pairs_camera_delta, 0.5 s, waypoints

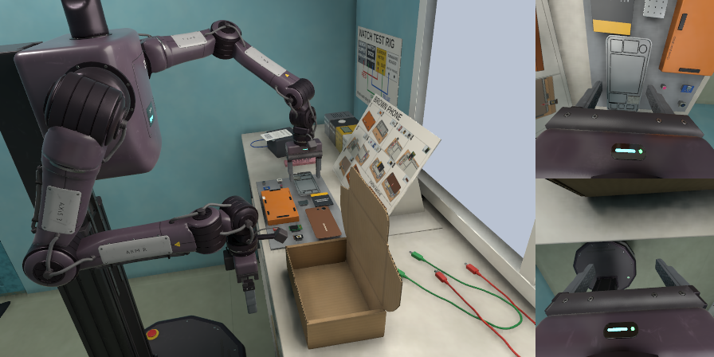R -45 260 890, 8 88 47, 17 45 -88, 110. L 123 -10 1261, 8 88 47, -99 13 -8, 80. Base. Camera 1395, -8 -88 -47

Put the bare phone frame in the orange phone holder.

R: position x=+0 y=+0 z=+0 rotation rx=+0.0 ry=+0.0 rz=+0.0 | L: position x=+1 y=+14 z=+6 rotation rx=+0.1 ry=+0.0 rz=-0.2 | base forward=+0 left=+0 turn_left=+0.0
